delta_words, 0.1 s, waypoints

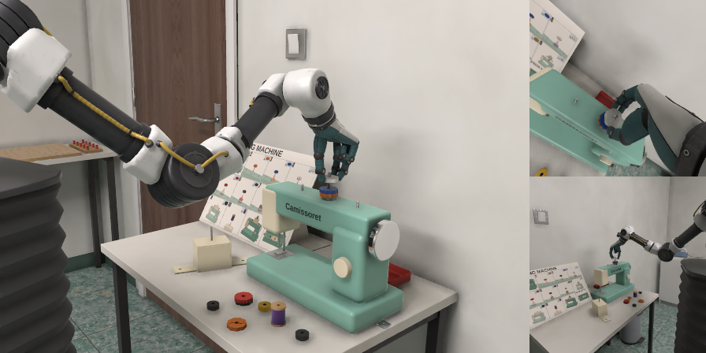R 145 269 1085, -2 100 2, 73 0 69, 34, tips 14 20 124, 24 70 125, 6 69 125, -10 43 56, -22 42 51. Base. Camera 559, 0 24 97, 100 -1 0

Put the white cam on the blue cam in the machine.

R down 18 close 14t501514498i499492499m499495498r500500500l501498502 B500500500
